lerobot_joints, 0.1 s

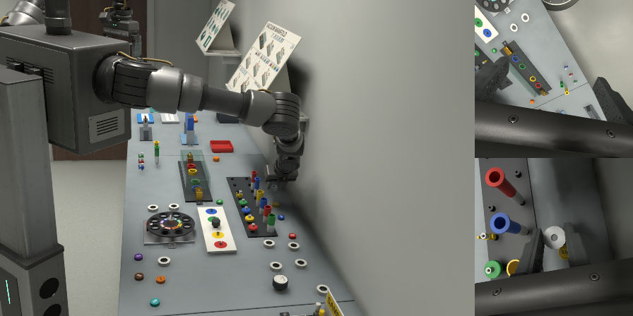R joints 78 48 -120 72 -15 14 -103, 640 -369 74, 42 43 -80, 72 -69 0, 27. L joints 138 12 -85 125 -69 45 -146, 313 52 503, 0 0 -100, 0 100 0, 110. Torso joints 885. Base. Camera -715 -1066 808, 78 50 -39, 56 -82 7
{"right_j1.pos": 78.2, "right_j2.pos": 48.1, "right_j3.pos": -120.0, "right_j4.pos": 72.3, "right_j5.pos": -14.8, "right_j6.pos": 13.6, "right_j7.pos": -103.2, "right_grip.pos": 24, "left_j1.pos": 137.8, "left_j2.pos": 12.0, "left_j3.pos": -85.4, "left_j4.pos": 125.1, "left_j5.pos": -69.2, "left_j6.pos": 45.4, "left_j7.pos": -146.0, "left_grip.pos": 100, "t1.pos": 885.3, "forward.pos": 0.0, "left.pos": 0.0, "turn_left.pos": 0.0}

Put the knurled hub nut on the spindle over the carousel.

{"right_j1.pos": 82.9, "right_j2.pos": 55.8, "right_j3.pos": -121.8, "right_j4.pos": 87.6, "right_j5.pos": -14.5, "right_j6.pos": 4.4, "right_j7.pos": -99.7, "right_grip.pos": 16, "left_j1.pos": 137.9, "left_j2.pos": 12.1, "left_j3.pos": -85.5, "left_j4.pos": 125.1, "left_j5.pos": -69.3, "left_j6.pos": 45.4, "left_j7.pos": -146.2, "left_grip.pos": 100, "t1.pos": 884.9, "forward.pos": 0.0, "left.pos": 0.0, "turn_left.pos": 0.0}
